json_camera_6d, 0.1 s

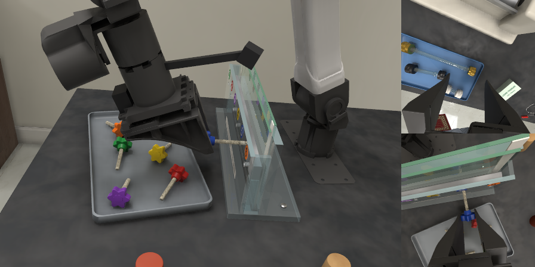R 9 10 516, 29 79 54, 3 55 -83, 27. L -51 252 60, -3 85 53, 18 53 -83, 75. Camera 357, 9 -84 -53
{"right": {"position": [0.009, 0.010, 0.516], "rotation": [0.958, -0.256, -0.130, 0.034, 0.551, -0.834], "gripper": 0.027}, "left": {"position": [-0.051, 0.252, 0.060], "rotation": [0.983, -0.074, 0.170, 0.183, 0.526, -0.831], "gripper": 0.075}}

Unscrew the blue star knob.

{"right": {"position": [0.009, 0.011, 0.517], "rotation": [0.952, -0.292, -0.096, 0.045, 0.440, -0.897], "gripper": 0.017}, "left": {"position": [-0.051, 0.252, 0.060], "rotation": [0.983, -0.074, 0.170, 0.183, 0.526, -0.831], "gripper": 0.075}}
